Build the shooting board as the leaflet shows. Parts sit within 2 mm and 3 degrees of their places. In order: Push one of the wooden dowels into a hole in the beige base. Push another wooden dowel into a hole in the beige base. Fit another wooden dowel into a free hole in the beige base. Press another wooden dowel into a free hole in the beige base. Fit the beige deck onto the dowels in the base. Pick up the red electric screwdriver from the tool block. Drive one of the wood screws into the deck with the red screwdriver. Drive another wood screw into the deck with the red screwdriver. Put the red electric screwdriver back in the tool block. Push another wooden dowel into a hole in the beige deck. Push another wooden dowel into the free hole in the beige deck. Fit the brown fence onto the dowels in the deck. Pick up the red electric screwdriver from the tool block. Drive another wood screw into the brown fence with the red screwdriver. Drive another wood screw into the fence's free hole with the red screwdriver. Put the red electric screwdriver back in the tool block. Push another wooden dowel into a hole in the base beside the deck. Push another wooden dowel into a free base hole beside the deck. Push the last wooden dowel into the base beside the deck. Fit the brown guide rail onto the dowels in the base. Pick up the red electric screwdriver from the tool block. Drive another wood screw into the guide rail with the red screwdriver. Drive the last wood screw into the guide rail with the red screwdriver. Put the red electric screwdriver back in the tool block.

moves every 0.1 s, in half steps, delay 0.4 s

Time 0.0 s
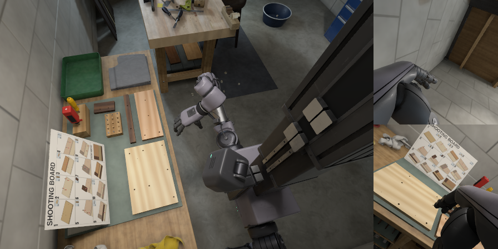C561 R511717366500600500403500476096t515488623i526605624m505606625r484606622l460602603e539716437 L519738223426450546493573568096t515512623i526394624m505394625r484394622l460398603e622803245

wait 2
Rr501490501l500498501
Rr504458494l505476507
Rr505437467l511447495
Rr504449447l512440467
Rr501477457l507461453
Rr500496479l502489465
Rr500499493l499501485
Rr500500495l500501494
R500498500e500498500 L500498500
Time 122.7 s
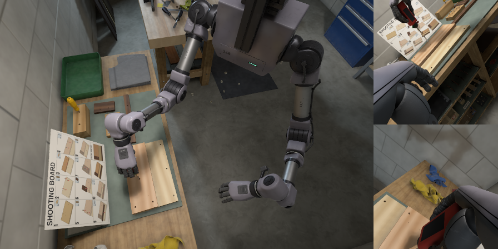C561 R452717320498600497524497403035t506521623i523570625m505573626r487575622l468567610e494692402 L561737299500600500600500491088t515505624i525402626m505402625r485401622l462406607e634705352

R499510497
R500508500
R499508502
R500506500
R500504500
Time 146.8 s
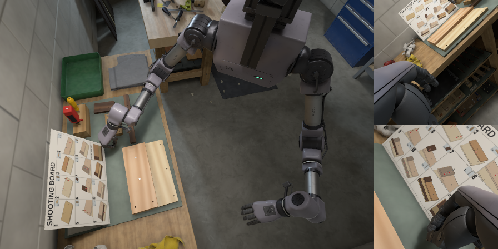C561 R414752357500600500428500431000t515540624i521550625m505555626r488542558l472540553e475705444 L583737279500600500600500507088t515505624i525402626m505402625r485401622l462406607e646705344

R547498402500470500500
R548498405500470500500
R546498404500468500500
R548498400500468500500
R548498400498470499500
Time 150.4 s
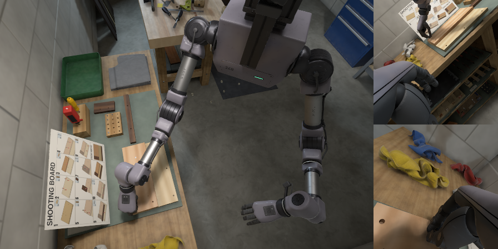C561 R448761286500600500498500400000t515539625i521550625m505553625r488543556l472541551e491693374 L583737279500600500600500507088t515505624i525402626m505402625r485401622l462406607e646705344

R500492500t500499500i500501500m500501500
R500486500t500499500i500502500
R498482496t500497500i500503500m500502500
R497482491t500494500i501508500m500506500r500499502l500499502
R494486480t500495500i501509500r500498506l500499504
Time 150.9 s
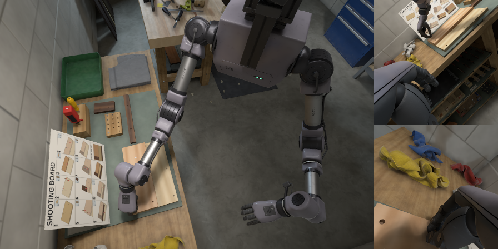C561 R449760286501600500498500400001t515537625i521551625m505555625r488543556l472541551e491693374 L583737279500600500600500507088t515505624i525402626m505402625r485401622l462406607e646705344

R493496474t500497500r500497507l500499504
R495504482r500498506l500499505
R497508493r500499504l500499504
R500514500l500499504
R501518503t500501500l500499502
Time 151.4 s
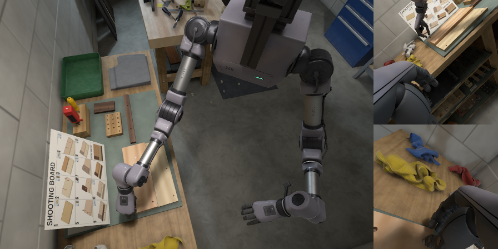C561 R448757283500600500498500400013t515532625i522559625m505561625r488541560l472540553e491691373 L583737279500600500600500507088t515505624i525402626m505402625r485401622l462406607e646705344

R506522506r500500501
R508528510t499502499i500501500l500499501
R508530513t498502499
R508530513t498502499
R508528513
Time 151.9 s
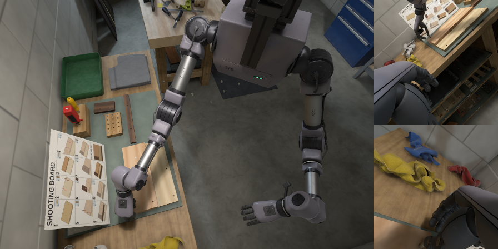C561 R447758281500600500498500400016t516530625i522561625m505561625r489540565l473538559e489686369 L582737279500600500600500507088t515505624i525402626m505402625r485401622l462406607e646704344

R508526510
Rt499501501
hold
hold
R504510505
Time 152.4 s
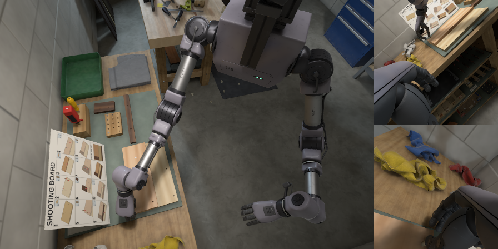C561 R447759282500600500498500400014t515532623i522562625m505561625r489540566l473537560e489686369 L582737279500600500600500507088t515505624i525402626m505402625r485401622l462406607e646704344

R502494501
R499472497
R496452502t500499500
R491452525499496502500
R485464552500490500500t501499500
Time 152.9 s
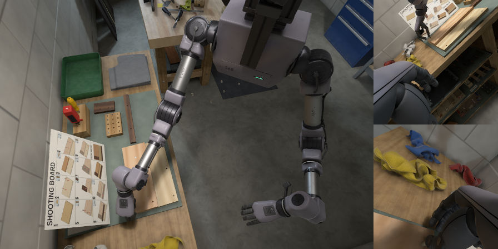C561 R447759282501600501498501400013t514533624i522562625m505561625r489540566l473537560e489686369 L583737279500600500600500507088t515505624i525402626m505402625r485401622l462406607e646705344

R475480579500486500500
R470494597500482500500
R469504606501480498500
R466504607501482498500
R466502607501482498500
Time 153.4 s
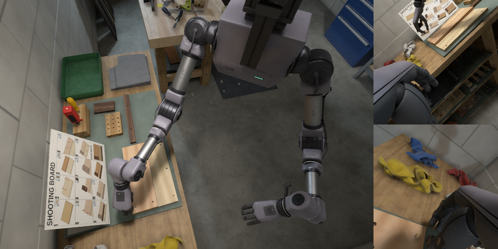C561 R445749289500600500503500400014t515532624i522562625m505561625r489540566l473537560e489694376 L583737279500600500600500507088t515505624i525402626m505402625r485401622l462406607e646705344

R468504608501480498500
R467504605501482498500
R465502609501482498500
R465502609500482500500
R466504607498480499500
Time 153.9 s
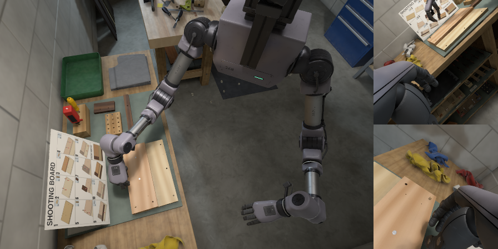C561 R436749317500600500520500402015t515532624i522562625m505561625r489540566l473537560e480704402 L583737279500600501600500507088t515505624i525402626m505402625r485401622l462406607e646704344

R466504604499482497500
R464502606501482498500
R466502607501482498500
R467502605500482500500
R466502607500482500500
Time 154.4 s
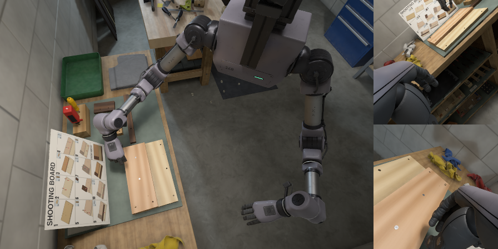C561 R428750346500600500537500407015t515532624i522562625m505561625r489540566l473537560e466700430 L583737279500600500600500507088t515505624i525402626m505402625r485401622l462406607e646705344

R467502605501482498500
R466502607501482498500
R466502607501480498500
R468502603501482498500
R470504600500482500500
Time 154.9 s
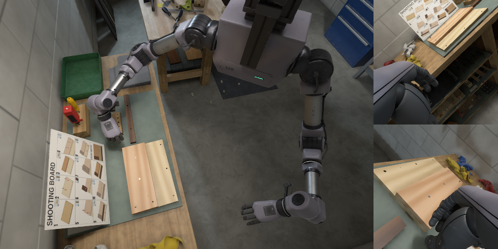C561 R418750375499600500552500414015t515532624i522562625m505561625r489540566l473537560e453683453 L583737279500600501600500507088t515505624i525402626m505402625r485401622l462406607e646705344

R475502586500484500500
R480502568501488498500
R484500550501492498500
R491500532500494500500
R496500517
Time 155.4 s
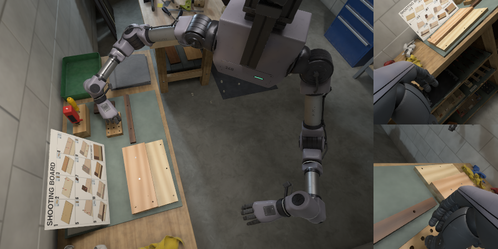C561 R410751402499600500565500424015t515532624i522562625m505561625r489540566l473537560e447665462 L583737279500600500600500507088t515505624i525402626m505402625r485401622l462406607e646705344

hold
hold
hold
R501514498
R501530498
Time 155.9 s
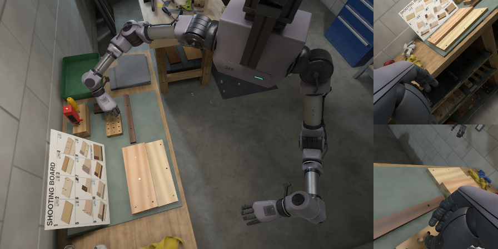C561 R407751412500600500570500428015t515532624i522562625m505561625r489540566l473537560e445661463 L583737279500600500600500507088t515505624i525402626m505402625r485401622l462406607e646705344

R501542498
R500544500
R500540500
R500530500
R500518500
R500510500
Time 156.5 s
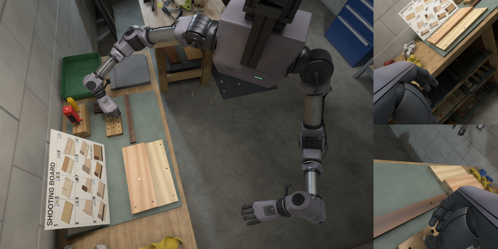C561 R407756412500600500570500428015t515532624i522562625m505561625r489540566l473537560e448668461 L583737279500600500600500507088t515505624i525402626m505402625r485401622l462406607e646705344

R500506500
hold
hold
Rt500502500m500498500
Rt500505500i500496500m500495500
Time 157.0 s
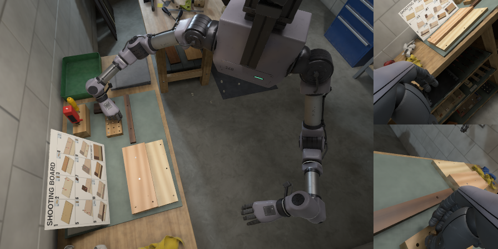C561 R407763412500600500570500428015t515532624i522562625m505561625r489540566l473537560e450676457 L583737279500600500600500507088t515505624i525402626m505402625r485401622l462406607e646705344

Rm500495500
Rt500505500i500496500m500494500
Rt500505500i500496500m500494500
Rt500505500i500496501m500494500
Rt500501499i500496500m500499499
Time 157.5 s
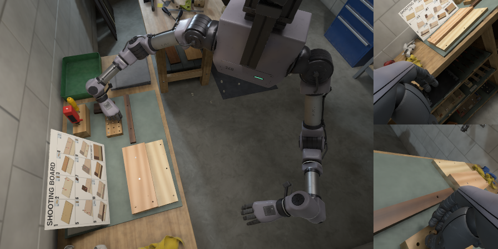C561 R407764412500600500570500428010t515534625i522560625m505558626r489540566l473537560e450676457 L583737279500600500600500507088t515505624i525402626m505402625r485401622l462406607e646705344

Ri499494500
Rt500507498i500498499m500496498l500500499
Rt500511497i500497498m500493498r500500498l500500498
Ri500499498m500494498r500500497l500500497
Rt500508498m500495498
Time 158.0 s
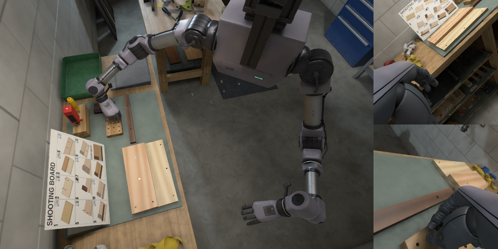C561 R407764412500600500570500428002t516537625i521554626m505553626r489540566l473537560e450676457 L583737279500600500600500507088t515505624i525402626m505402625r485401622l462406607e646705344

Ri500498499r500500497l500500497
Rr500500497
Rl500501498
Rr500501498l500501498
hold
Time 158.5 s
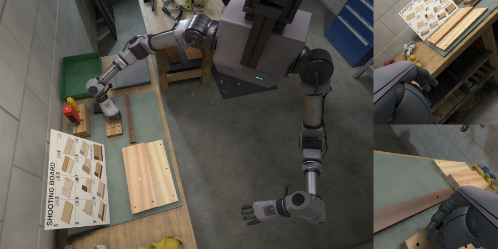C561 R407764412500600500570500428000t516540624i521554625m505553626r489540563l473537557e450676457 L583737279500600500600500507088t515505624i525402626m505402625r485401622l462406607e646705344

R500486500r500501498l500501499
R498464499r500501498l500501499
R505450484m500494497
R519448460500502500500t500508498i500497499r500501499l500501499
R535462435501504498500
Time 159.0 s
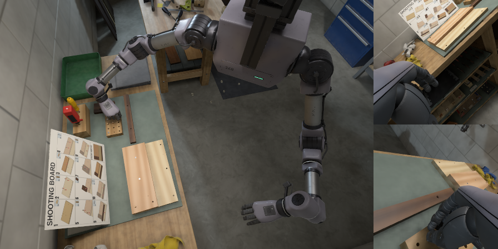C561 R407763412500600500570500428000t516540625i521554625m505553626r489541560l473538554e450676457 L583737279500600500600500507088t515505624i525402626m505402625r485401622l462406607e646705344

R545482417499506497500t500508497r500501499
R550496406498506499500t500509497l500500499
R553500401498506499500
R549500403500508500500r500500499
R550500401500508500500
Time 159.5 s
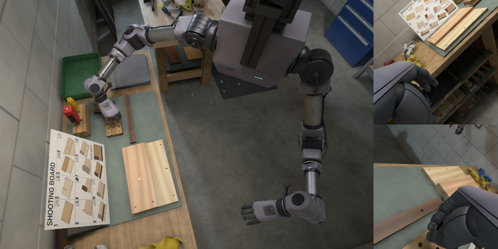C561 R412752402500600501568501427000t516540625i521554625m505553626r488542558l472540552e447665462 L583737279500600500600500507088t515505624i525402626m505402625r485401622l462406607e646705344

R550498401499506502500
R550498401499506502500
R550498406500506500500
R552498402500506500500
R549498403499506502500
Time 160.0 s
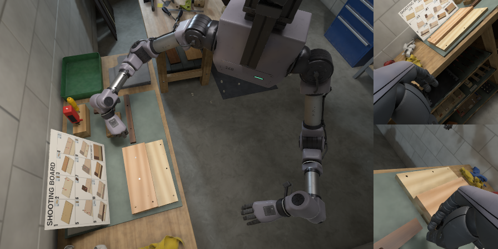C561 R426752375501600501563500423000t516540625i521554625m505553626r488543556l472540551e453681456 L583737279500600500600500507088t515505624i525402626m505402625r485401622l462406607e646705344

R550500401499506502500
R551500404500506500500
R551498404500506500500
R549498403500506500500
R550498401500506500500
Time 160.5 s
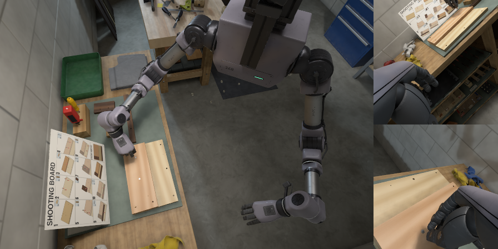C561 R439752349500600500559500419000t516540625i521554625m505553626r488542556l472540551e466700436 L583737279500600500600500507088t515505624i525402626m505402625r485401622l462406607e646705344

R552498402500506500500
R551498404499506502500
R551500404499506502500
R548498405499506502500
R542498417500506500500
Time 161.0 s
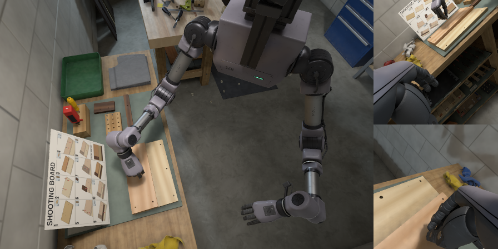C561 R453751323501600501554500416000t516540625i521554625m505553626r488542556l472540551e481707410 L583737279500600500600500507088t515505624i525402626m505402625r485401622l462406607e646705344

R535498432500504500500
R527500448
R519500464499502502500
R510500480
hold
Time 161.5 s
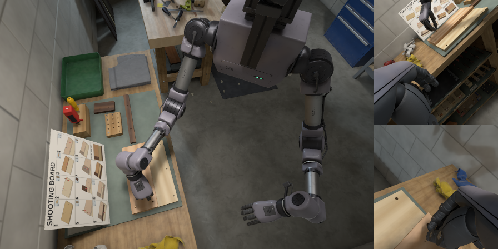C561 R465751299501600501550500413000t516540625i521554625m505553626r488542556l472540551e494703387 L583737279500600500600500507088t515505624i525402626m505402625r485401622l462406607e646705344

hold
hold
hold
R500502500
R500516500
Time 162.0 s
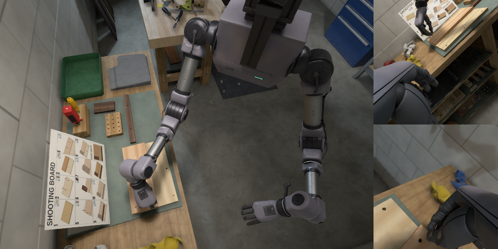C561 R468751292500600500549500413000t516540625i521554625m505553626r488542556l472540551e497699379 L583737279500600500600500507088t515505624i525402626m505402625r485401622l462406607e646705344

R500528500
R500534500
R500532500
R500524500
R500514500
R500508500
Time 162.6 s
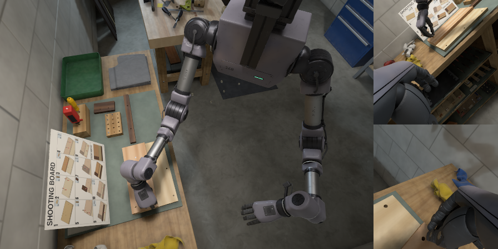C561 R468755292500600501549500413000t516540625i521554625m505553626r488542556l472540551e497699379 L583737279500600500600500507088t515505624i525402626m505402625r485401622l462406607e646705344

R500506500
R502506501
R500506500
R502508501
hold
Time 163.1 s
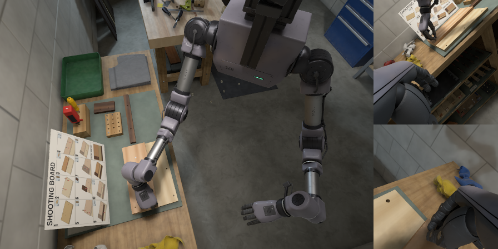C561 R468760292500600500549500413000t516540625i521554625m505553626r488542556l472540551e496698379 L583737279500600500600500507088t515505624i525402626m505402625r485401622l462406607e646705344

R502506501
hold
hold
hold
R503502499t500507498i500499500m500497499
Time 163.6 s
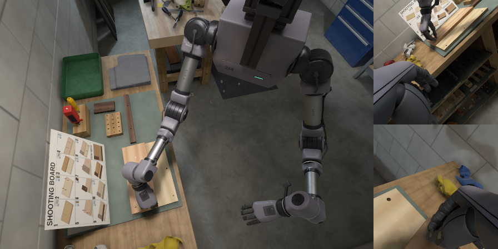C561 R468761292500600500549500413000t516540625i521553625m505552626r488542556l472540551e496698379 L583737279500600500600500507088t515505624i525402626m505402625r485401622l462406607e646705344

Rt500502500m500499500
R503500499t500499500i500501500m500501500
R502498501
R502492501t500500499i500502500m500501500
R502486501t500499500m500501500
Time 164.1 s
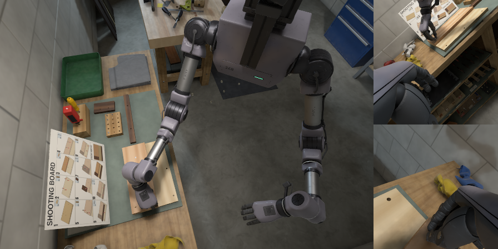C561 R468761292500600500549500413000t516539625i521553625m505552626r488542556l472540551e496698379 L583737279500600500600500507088t515505624i525402626m505402625r485401622l462406607e646705344

R503480495t500496500i500504500m500503499
R502480489t500493500i501507500m500509499r500499504l500499503
R504488479t499495499m500507499r500499505l500499504
R506498473r500499505l500499505
R504504479r500499505l500499505
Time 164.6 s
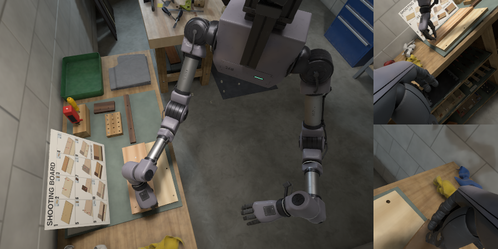C561 R469759292500600500549500413003t516537625i521555625m505554626r488542556l472540551e497699379 L583737279500600500600500507088t515505624i525402626m505402625r485401622l462406607e646705344

R500508493r500499505
R500514500
R501516503l500500501
R503522507
R505526510t499501501
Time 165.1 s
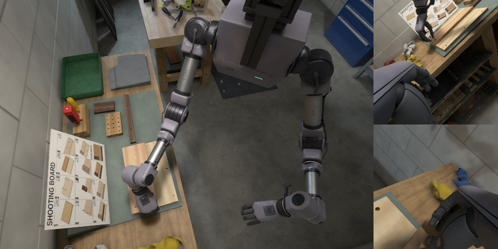C561 R470757287500600500549500413015t515532624i522562625m505562625r489541563l473538558e497695374 L583737279500600500600500507088t515505624i525402626m505402625r485401622l462406607e646705344

R507528512
R507530512t499500501
R507528512
hold
hold
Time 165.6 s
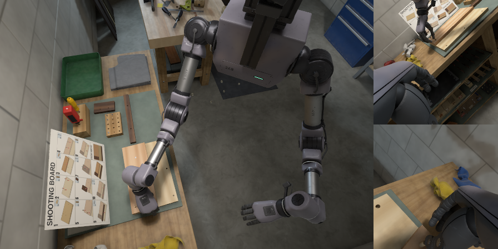C561 R470759288499600500549501413014t515533624i522562625m505562625r489540566l473538559e497695374 L582737279500600500600500507088t515505624i525402626m505402625r485401622l462406607e646704344

R504510505t499498501
R503494499
R501480498
R498466499
R498462499t501500500
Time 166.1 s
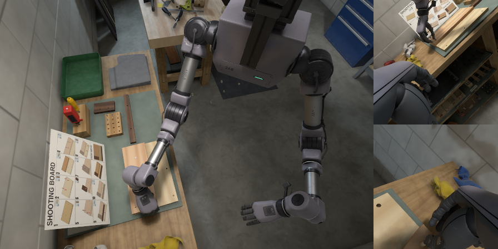C561 R470759288499600501549501413013t515534624i522562625m505562625r489540566l473538559e497695374 L582737279500600500600500507088t515505624i525402626m505402625r485401622l462406607e646705344

R500462500
R500470500t501501499
R500480500
R500490500
hold
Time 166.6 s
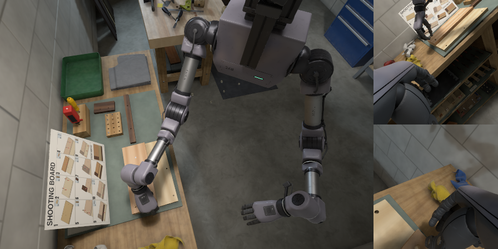C561 R470752287500600500549500413015t515531625i522562625m505562625r489540566l473538559e497696375 L583737279500600500600500507088t515505624i525402626m505402625r485401622l462406607e646705344

R500500500
hold
Ri500500501
Rt500495501i501506502m500503501r500499501
Rt499482503i502520503m500514503r500498514l501498506
Rt500467501i503533501m500524503r500507537l500500526
Rt500464498i503533498m500536500r497544553l496524546
Rt501472496i502522497m500527499r495561541l489555540
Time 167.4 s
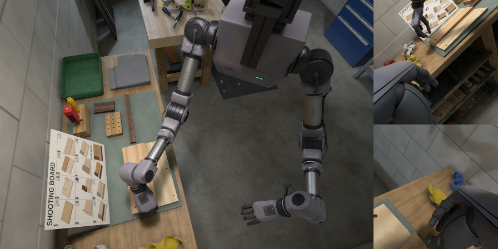C561 R470749288500600500549500413015t515532624i522562625m505562625r489540566l473538559e497696375 L583737279500600500600500507088t515505624i525402626m505402625r485401622l462406607e646705344

Ri501512497m500520497r496552518l488559518
Rm500509498r498524501
Rr499513498l496518494
hold
hold
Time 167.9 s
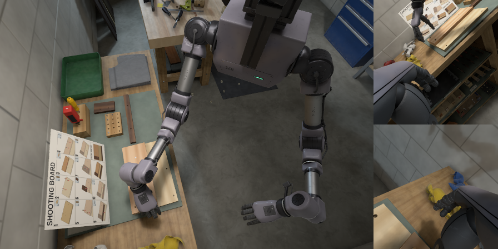C561 R470749288500600500549500413095t515491624i526602625m505600627r486586624l466573610e497696375 L583737279500600500600500507088t515505624i525402626m505402625r485401622l462406607e646705344

R492500512500508500500t500504501i500499500m500499500r500500499
R484500525500518500500t500507501i500496500m500495500r500495500l501498501
R478502538500526500500i500496500l501497502
R474500543500530500500i500499499m500495500r500495500
R469500551500534500500i500502498m500497500
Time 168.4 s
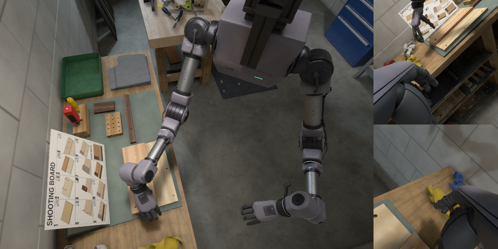C561 R470748288500600500548500412096t515488623i526604625m505606625r484606622l460602603e497696375 L583737279500600500600500507088t515505624i525402626m505402625r485401622l462406607e646705344

R466500556500536500500i500504498l500498501
R467500557500538500500
R467500555500538500500
R465500554500538500500i500503498
R466502556500536500500i500505498
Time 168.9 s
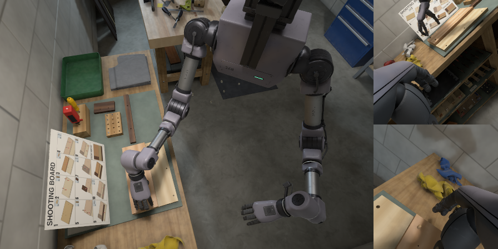C561 R462748299500600500523500403087t516495624i525595627m505600625r485599621l461598605e498705387 L583737279500600500600500507088t515505624i525402626m505402625r485401622l462406607e646705344

R466502556500538500500i500503498
R466502556500538500500i501505498
R467500555502538501500i500503498
R467502555503536499500i501505498
R467502555500536500500i500504498
